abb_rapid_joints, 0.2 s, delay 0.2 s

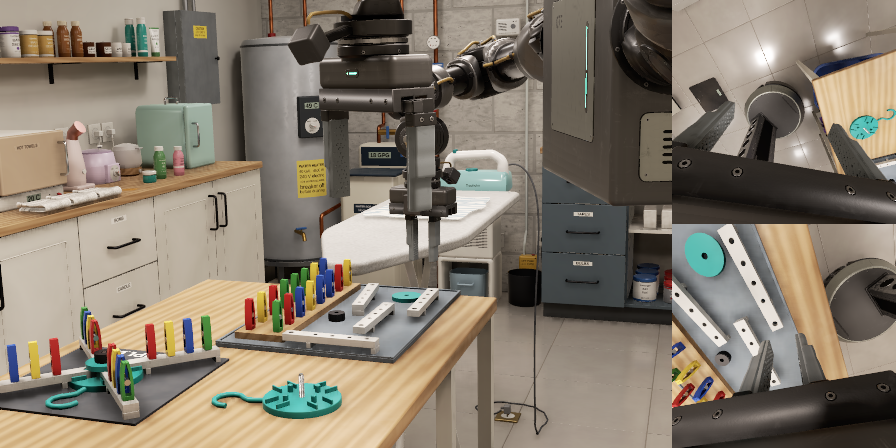R joints 49 81 -65 136 -83 -15 83, 286 -447 131, 0 0 -100, -87 50 0, 28. L joints 137 47 -120 136 -72 25 -149, 382 308 354, 0 0 -100, 59 -81 0, 110. Torso joints 838. Base. Camera 400 1124 469, 2 -98 -17, -100 -2 -3
T_ROB_R: MoveAbsJ [49.3,81.3,-65.0,136.3,-83.3,-15.1,82.6], vmax, fine, tool0;
T_ROB_R: g_MoveTo 27.6;
T_ROB_L: MoveAbsJ [136.7,47.2,-120.1,136.4,-72.1,25.2,-149.0], vmax, fine, tool0;
T_ROB_L: g_MoveTo 110.0;
Set_torso [837.9];
Set_base [0.0,0.0,0.0];

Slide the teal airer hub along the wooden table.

T_ROB_R: MoveAbsJ [70.5,70.4,-87.7,137.4,-83.6,-16.3,85.4], vmax, fine, tool0;
T_ROB_L: MoveAbsJ [136.9,47.9,-120.5,135.8,-72.7,25.5,-149.8], vmax, fine, tool0;
